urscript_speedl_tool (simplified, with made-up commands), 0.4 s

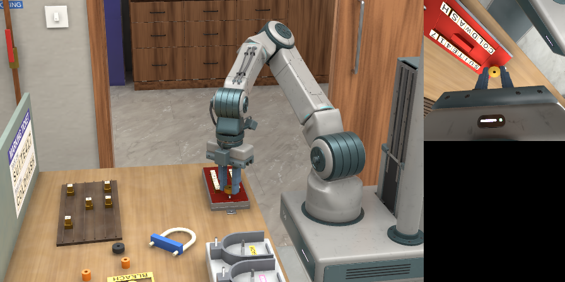R 45 680 1318, 0 100 0, 82 0 -57, 25. Base. Camera 737, 0 39 92, 100 0 0

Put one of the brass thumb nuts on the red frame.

speedl(in_tool([-0.001, 0.000, 0.006, 0.01, 0.00, -0.02]), a=5)
rq_move(219)
set_base([0.000, 0.000, 0.000])
